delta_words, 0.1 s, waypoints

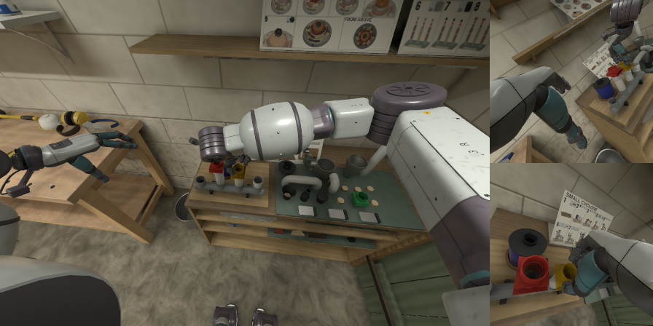R -30 526 440, 1 100 1, 59 -2 81, 53, tips 21 22 153, 30 97 155, 6 94 155. L -435 419 372, 24 91 34, -54 41 -74, 119, tips 21 14 152, 30 -130 154, 6 -130 154. Base. Camera 754, 0 76 66, 100 0 0

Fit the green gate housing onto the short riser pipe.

R right 20 up 20 tipaway 0 open 9t501495500i500505500m499505500 L left 1 B500500500
